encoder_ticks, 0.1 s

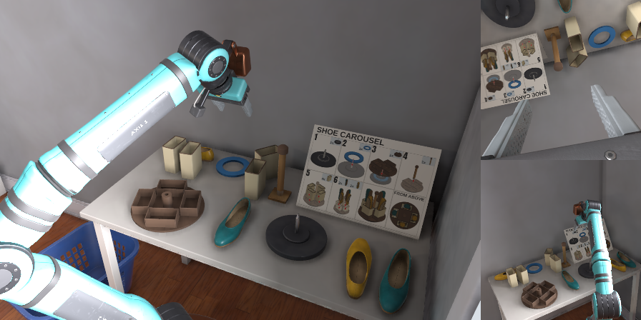R joints 41 -37 100 17 81 -24, 313 -136 492, 61 -16 -78, 25 97 0, 68. Camera -599 -334 925, 83 17 -53, 20 -98 0
2518,1633,3191,2238,2967,1771,68

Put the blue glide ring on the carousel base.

2406,1640,3248,2201,2887,1819,50
